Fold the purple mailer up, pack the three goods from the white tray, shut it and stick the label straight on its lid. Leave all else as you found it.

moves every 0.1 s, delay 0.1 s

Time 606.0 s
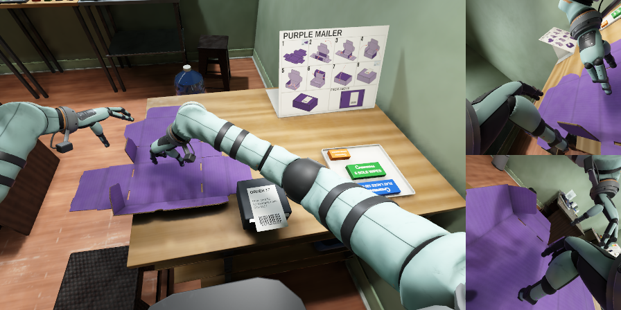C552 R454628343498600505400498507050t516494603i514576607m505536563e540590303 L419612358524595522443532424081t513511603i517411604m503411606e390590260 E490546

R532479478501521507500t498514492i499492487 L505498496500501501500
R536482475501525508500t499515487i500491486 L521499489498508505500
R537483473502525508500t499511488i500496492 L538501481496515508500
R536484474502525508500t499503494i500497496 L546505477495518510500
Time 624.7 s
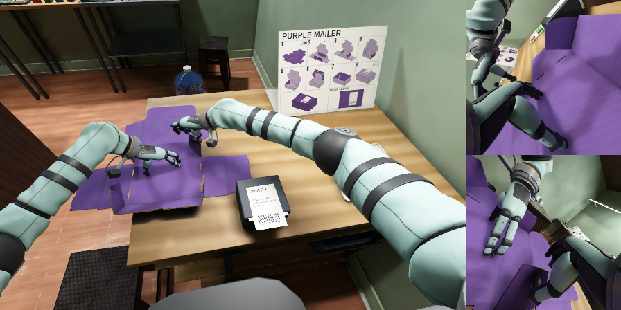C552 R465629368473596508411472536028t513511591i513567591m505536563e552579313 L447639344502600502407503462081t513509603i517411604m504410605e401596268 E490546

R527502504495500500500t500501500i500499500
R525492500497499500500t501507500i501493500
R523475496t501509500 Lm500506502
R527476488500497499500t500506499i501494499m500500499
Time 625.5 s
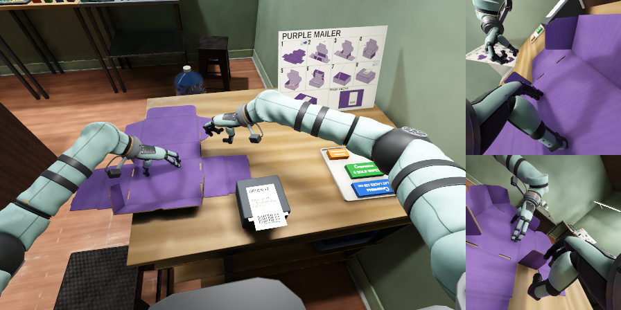C552 R492622359474596500407475528019t514516591i514559591m505536562e580576311 L447639344502600502407503462081t513509603i517411604m503410605e401596268 E490546

R538509475500491500500t500505500
R536516478500492500500t500504500i500499500
R531524481499493500500t500507498i501492497m500500498e520510482 Lm499506503
R524528486499495499500t500501500i500500501m500501500
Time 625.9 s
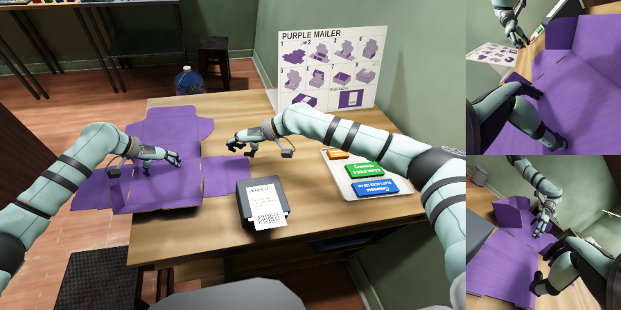C552 R509628348474596498405474516013t514521591i514557591m505536563e595579302 L447639344502600502407503462081t513509603i517411604m503410605e401596268 E490546

R518526491t500503499i500497499m500500499
R511517495t500499501i499504502m500500501 Lt500497500m500505502
R504506499i500502500
R500501500500500500500
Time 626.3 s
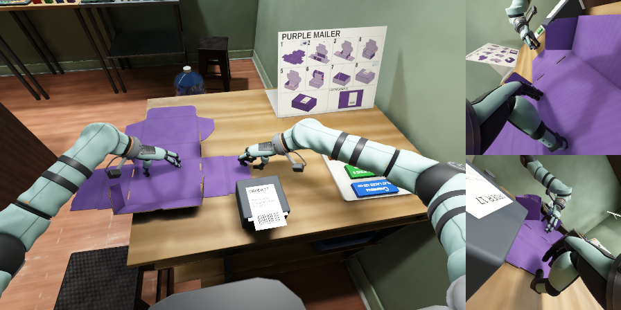C552 R516637345474597497404475514010t514523590i515555591m505537562e599583297 L447639344503600502407503463081t513509603i517411604m503411606e401597268 E490546

Ri500501500
Lm500505501
hold
hold
hold
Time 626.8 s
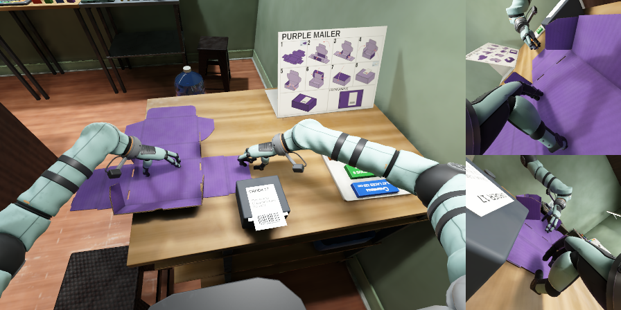C552 R515637345474597497404475514012t514522591i514556591m505536562e599584297 L447639344502600502407503462081t513508602i517411604m503411605e401596268 E490546

hold
hold
hold
hold
Lm500504501
hold
hold
Lm500504502
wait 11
Lm500504502
hold
hold
hold
hold
hold
hold
hold
R499505500
R498510500
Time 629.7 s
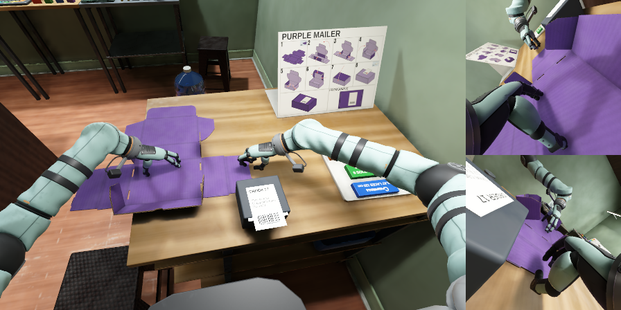C552 R515637345474597497404475514012t514522591i514556591m505536562e600584297 L447639344502600502407503462081t513508602i517411604m503410605e401596268 E490546

R498510500
R498508500
R497505499
R495503499
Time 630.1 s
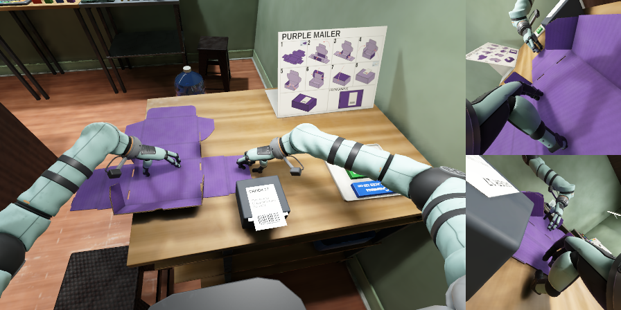C552 R515642345474597497404475514012t514522591i514556591m505536562e598586296 L447639344502600502407503462081t513508602i517411604m503410605e401596268 E490546

R494501500
R494500500t501500500 Lt501498501
R495500499 L499508499
hold
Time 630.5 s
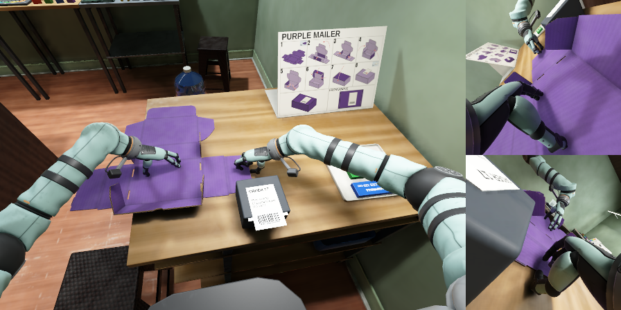C552 R513642345475597497404475514012t514522591i514556591m505536562e596587297 L447639344502600502407503462081t513508602i517411604m503410605e401596268 E490546

hold
Lt501497500
hold
Lm500502501
Rt502501499
hold
hold
Rt502502499 Lm500502502
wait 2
Rt503502499
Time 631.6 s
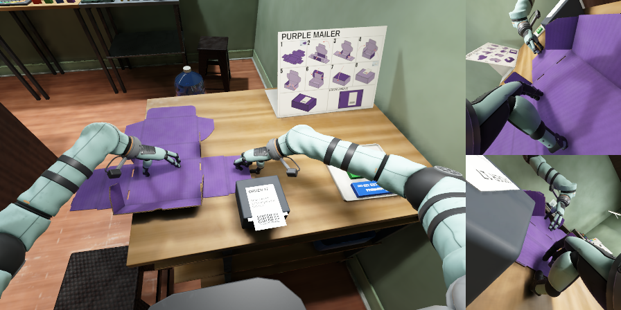C552 R512642344475597497404475513013t514521590i514556591m505536562e596587297 L447639344502600502407503462081t513508602i517411604m504411605e401596268 E490546

hold
hold
R496500499t503503499
hold
hold
Lm499501501
hold
hold
Rt503504499 Lt500498500
hold
hold
Lt500498501
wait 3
Rt504505499
Lm500500501
hold
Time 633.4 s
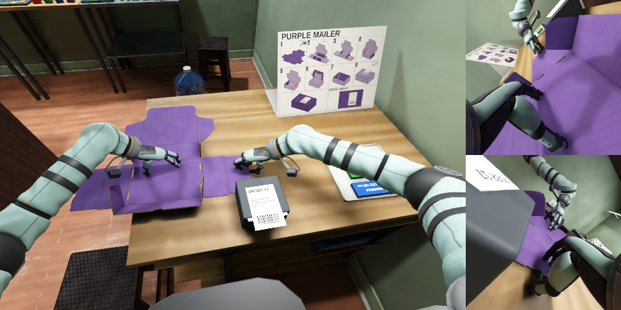C552 R512642345475597497404475513013t514521591i514556591m505536562e596587297 L447639344502600502407503462081t513508603i517411604m503411605e401596268 E490546

hold
R496498499
R496495499t503506499 Lm500499501
R496494499t503506498
R496492499
R495488499499500504500t503507497
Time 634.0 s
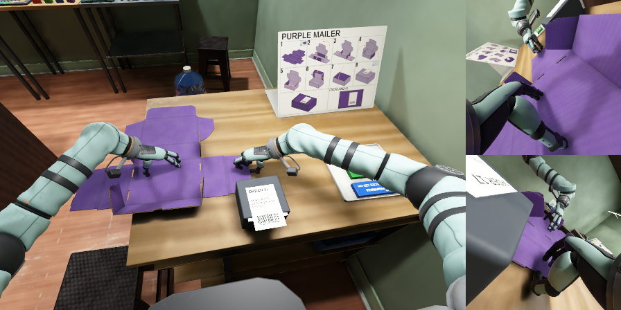C552 R512641344475597497404475513013t514521591i514556591m505536562e596586297 L447639344502600502407503462081t513508603i517411604m504411605e401596268 E490546

R493485499499500506500
R492484498499501507500t503508497
R491485498499501507500
R489487498499500507500
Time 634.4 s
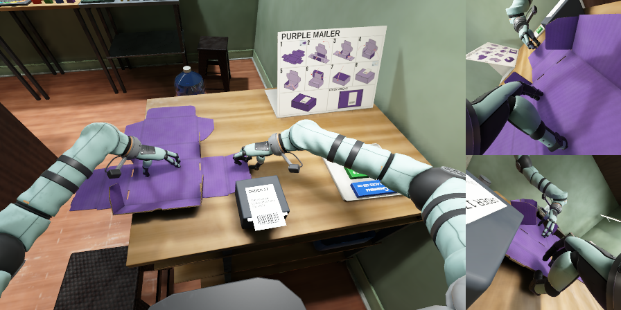C552 R511635344466594496407467514013t515521590i514556591m505536562e597586296 L446639344502600502407503462081t513508603i517411604m504411605e401596268 E490546

R488488498499500507500
R487489498499500507500t502507499
R486490498499500508500 Lt501498500m499498502
R486490498498500511500
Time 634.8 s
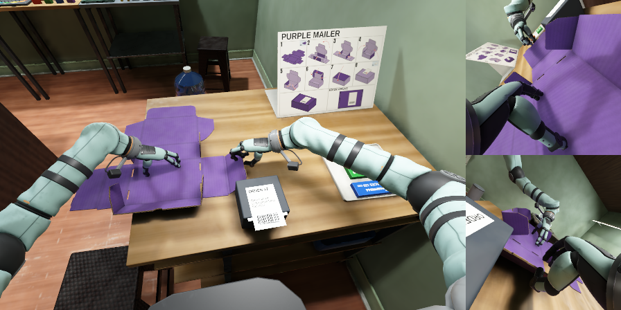C552 R507629344457590494410458514008t516526588i514556591m505536562e597588295 L447639344502600502407503462081t513508603i517411604m503411605e401596268 E490546

R486491498498500512500t501501501
R489493499499500509500t500499502
R495495500499500506500t500497503
R503495500500500504500t499497503 Lm499499500
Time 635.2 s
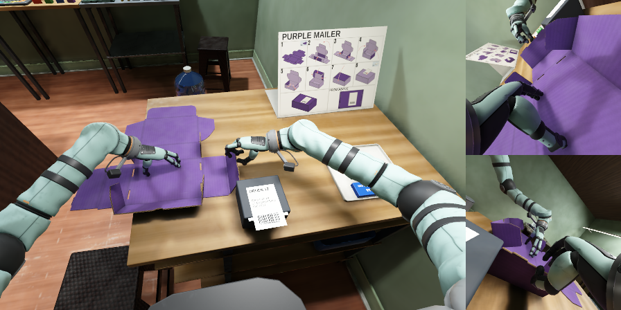C552 R502625343445583492417446515007t516527589i514556591m505536562e595593293 L447639344503600502407503463081t513507602i517411604m503410606e401596268 E490546

R510498501500500503500i500499500
R517508502t499498501e507502494
R523516502t499498500 Lm499500500
R525520502
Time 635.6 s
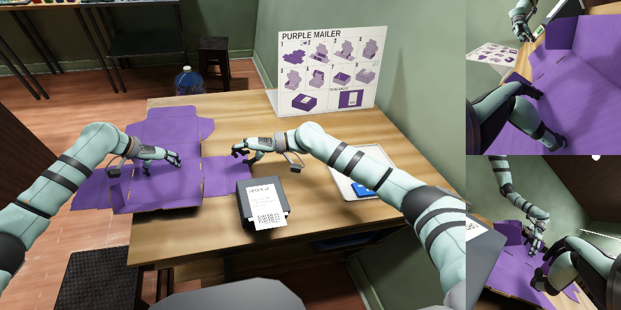C552 R508627344442581492419443515009t515525591i514556591m505536562e597594291 L447639344502600502407503463081t513507602i517411604m503410605e401596268 E490546

R521518501
R511510501
hold
hold
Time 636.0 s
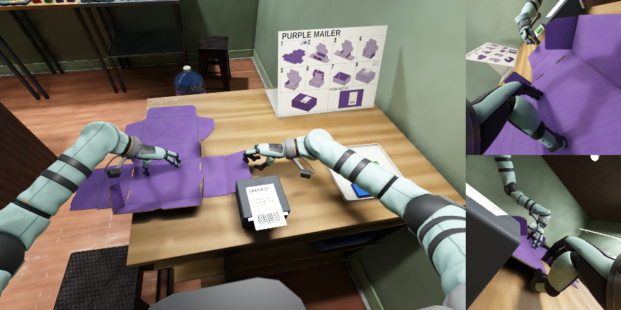C552 R515633344441581492419443515010t515523591i515556591m505536562e598597287 L447639344502600502407502463081t513508602i517411604m503410605e401596268 E490546

hold
hold
R500499500
hold
hold
hold
hold
Lm500501502
hold
hold
hold
hold
Lm499501501
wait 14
Lt501499500
hold
hold
hold
hold
hold
hold
hold
hold
hold
hold
hold
Lm499501500
hold
hold
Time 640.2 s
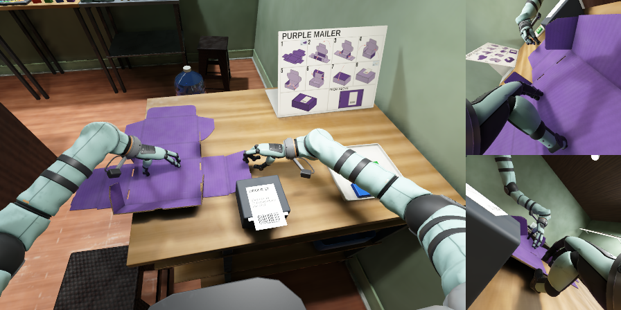C552 R515633344442581492419443515010t515523591i515556591m505536562e598597287 L447639344502600502407503463081t513508602i517411604m503410605e401596268 E490546

hold
hold
Lm499502502
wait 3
R496506505502497500500t500501500i500499500
R492512508504495500500t500504499i501497499m500500499 Lm499502502
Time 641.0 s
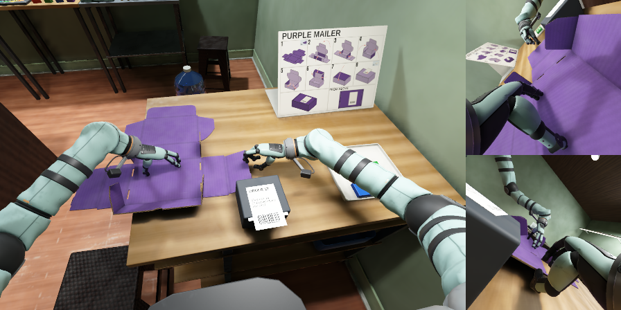C552 R515633344442581492419443515010t515523591i515556591m505536562e598597287 L447639344502600502407502463081t513508602i517411604m503410605e401596268 E490546

R490510505503497501500t500501500i500499500m499500500 Lt502498500
R489504501501499502500t500504498i500496498m500500499
R490502499500500502500t499500500i500499500m500500501
R491502499500500502500t500501500i500498500m501500500 Lm499502502
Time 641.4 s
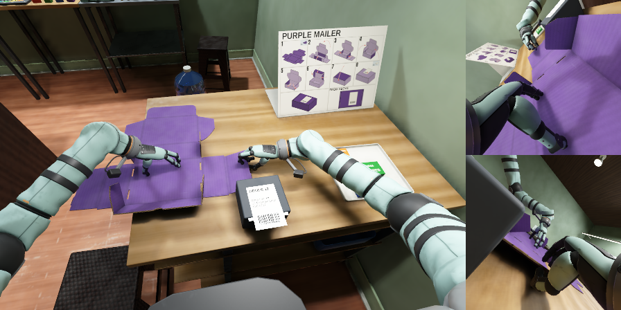C552 R511637346440580492420441509006t515526590i515553591m505536562e592599290 L447639344502600502407503463081t513508602i517411604m503410605e401596268 E490546

R494501500t501504498i501495498m500500498
Rt501510496i502490496
Rt501513494i502488494m500500497
Ri501491496m500500497
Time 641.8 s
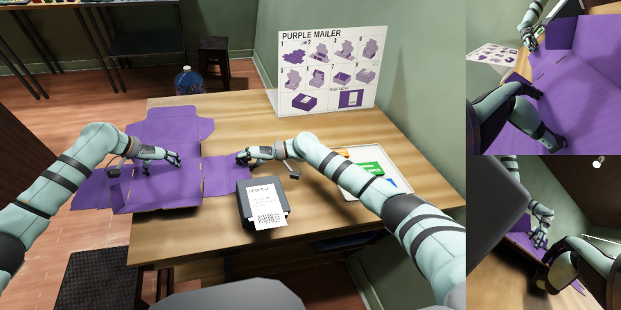C552 R509638346439579492421440509000t515530588i516547588m505537560e590601290 L447639344503600502407503463081t513508602i517411604m503410605e401596268 E490546

Rt501510495i501492497
Rt502510495m500500497
Rt502511494i502491496
R499498500t502512494m500500497
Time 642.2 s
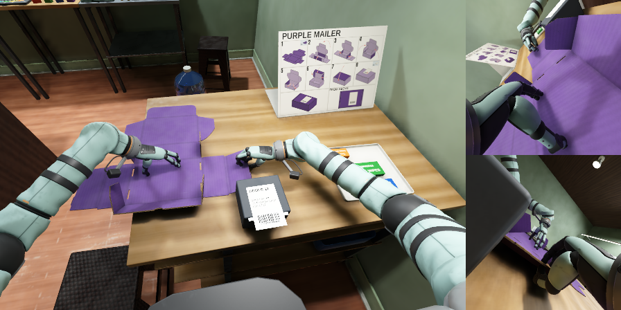C552 R509638346439579492421440509000t515531589i516546589m505537557e590601290 L447639344503600502407503463081t513508602i517411604m503410605e401596268 E490546

R494491499500500499500i502490495 Lm499503501
R489482499500500497500
R485477498500500494500t502513493m500500498
R482475498501500490500i501494497m500500498
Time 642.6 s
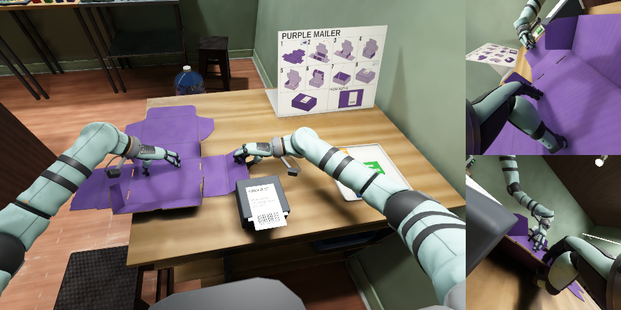C552 R506633345442581493419442509000t514530590i517542588m505538556e591599291 L447639344502600502407503463081t513508602i517411604m503411605e401596268 E490546

R479474497502500484500i501496498m500500498
R476473497502500480500t503516491
R475475497502500479500m500499499
R473477497502500479500
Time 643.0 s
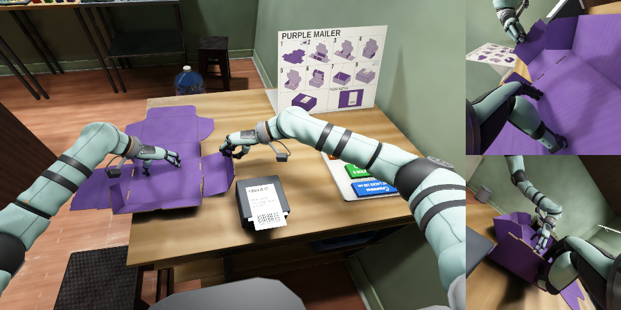C552 R498622344464593495407465507000t514530591i517543589m505539554e592585301 L447639344502600502407503463081t513508602i517411604m503411605e401596268 E490546

R471480497502500480500i501494496 Lm500502502
R469484496502500480500m500499499
R468488496502501480500
R470491497503501482500t503511494i501495497 Lm500502502
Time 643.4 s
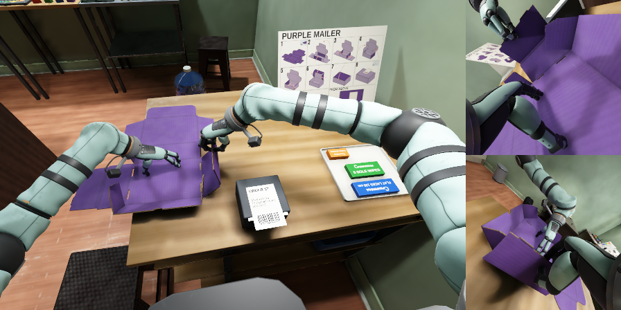C552 R486615343495600499400495506000t513531590i516544590m505538553e580567314 L447639344503600502407503463081t514508602i517411604m503410605e401596268 E490546

R488494499502500492500t501504498i500498499
R507497502499500504500t500499500i500500499m500500501
R521501504498500513500t500498500i500501500
R528504504498500518500t500499500i500500499 Lm499503501
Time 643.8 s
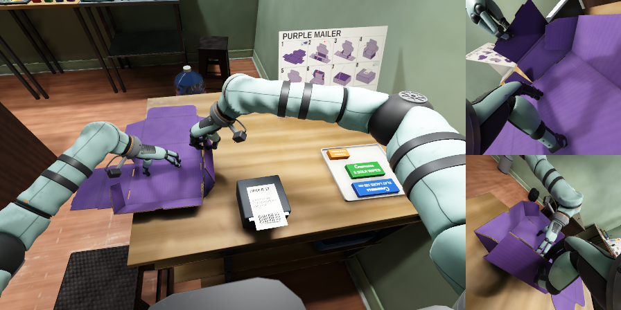C552 R484613342501600500400501507000t514530590i516544590m505538553e573561317 L447639344503600502407503463081t514507602i517411604m504410606e402596268 E490546

R529507504497500519500t500499500i500501500
R528510504497500519500t500498500i500503500
R527513504497500519500t500491501i499510501m500499502
R525513503498500518500t500492500i498511502m500499503
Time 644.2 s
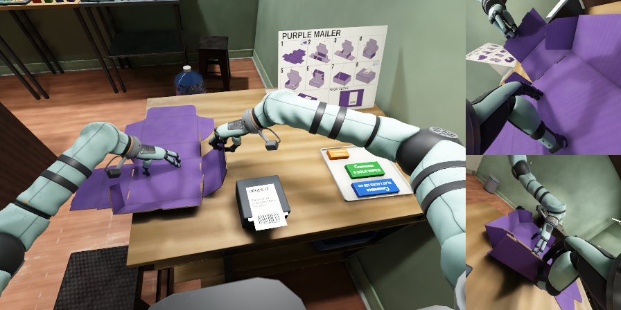C552 R495616344472596496404473507001t513528591i516546590m505538554e589573308 L447639344503600502407503463081t514507602i517411604m504410605e401596268 E490546

R520502503498500513500m500500505
R512487504499500506500t501499499i499504501m500500505
R496476511501499498500t500495500i499507500m500500505
R480471520504499492500t500490500i499511500m500499504
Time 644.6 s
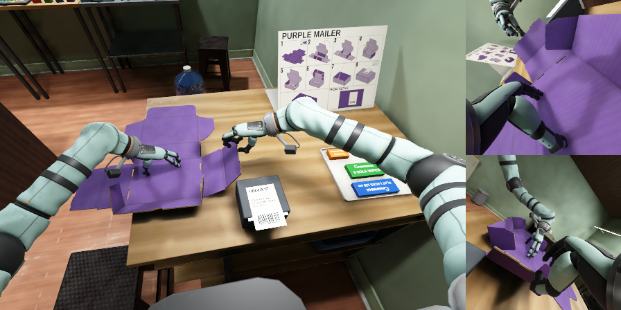C552 R502614346458591495409459508013t514521590i514556591m505537559e596582300 L447639344502600502407503463081t514508602i517411604m503410605e401596268 E490546

R468483528506499486500t499490500i499511500
R460498532508498481500
R458506532510497479500
R460511530510497480500
